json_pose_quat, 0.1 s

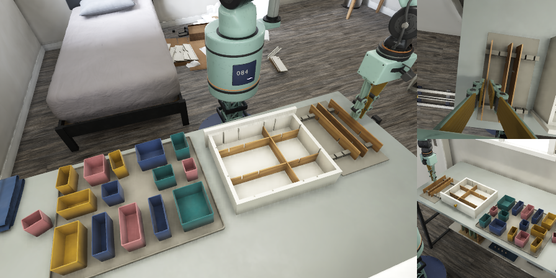R 595 259 86, 0 0 -100, 0 -100 0, 13. Camera 1055 -462 713, -64 18 -75, 32 95 -5
{"arm": {"position": [0.595, 0.259, 0.086], "rotation": [0.002, 1.000, -0.002, -0.001], "gripper": 0.013}}

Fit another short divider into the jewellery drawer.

{"arm": {"position": [0.594, 0.259, 0.066]}}
